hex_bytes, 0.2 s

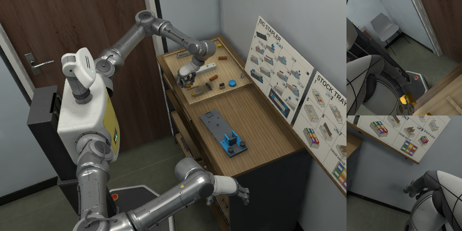R 30 1175 694, 0 100 0, 100 0 8, 104, tips 9 -10 133, 25 112 135, 7 113 135, -11 113 131. L -98 1314 1453, 0 100 2, 97 -1 22, 19, tips 16 -33 134, 26 -68 135, 7 -67 135, -11 -47 60. Base. Camera 1428, -10 72 68, 99 13 0

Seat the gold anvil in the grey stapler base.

8008008008008008000008008008008008008008008008008008008005BF8657F980B801768F5F800800800800800800800800800800800800800800800
